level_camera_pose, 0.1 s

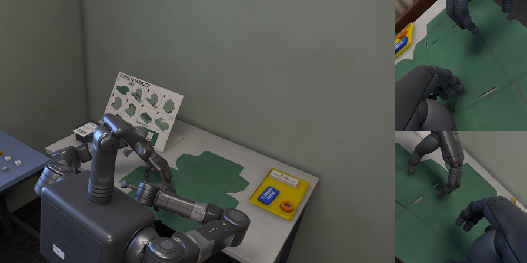R -40 959 1029, 10 97 22, 40 -24 89, 52, tips 15 13 124, 24 81 125, 6 80 125, -10 40 66, -22 39 60. L -78 990 1184, 1 100 -1, -88 2 47, 68, tips 15 -5 125, 21 -89 125, 4 -88 125, -12 -89 122, -28 -91 108. Base. Camera 1016, 5 52 85, 99 -10 0
R490740507510597522540476589052t500500500i500500500m500500500r500500500l500500500 L480748546501600499412502547068t500500500i500500500m500500500r500500500l500500500 B500500500

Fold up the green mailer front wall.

R485746502514594531538466586052i500501500 L480749544501600499413502550069t500501500m500499500
